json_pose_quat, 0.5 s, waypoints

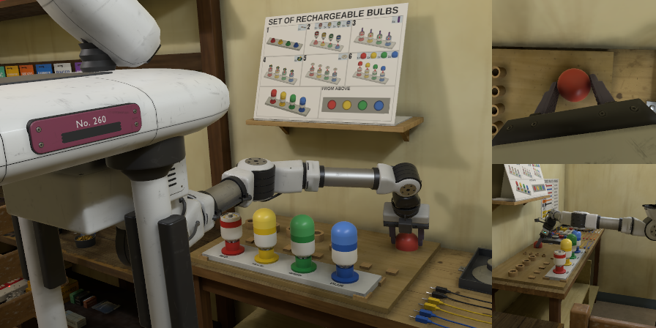R 929 -224 839, 46 13 -88, 26 -97 0, 58. Base. Camera -325 -634 1378, 78 58 -23, 58 -81 -6
{"arm": {"position": [0.929, -0.224, 0.839], "rotation": [0.033, -0.961, -0.127, -0.242], "gripper": 0.058}, "base": [0.000, 0.000, 0.000]}

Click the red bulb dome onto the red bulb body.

{"arm": {"position": [0.859, -0.122, 0.935], "rotation": [0.025, -0.967, -0.091, -0.238], "gripper": 0.050}}
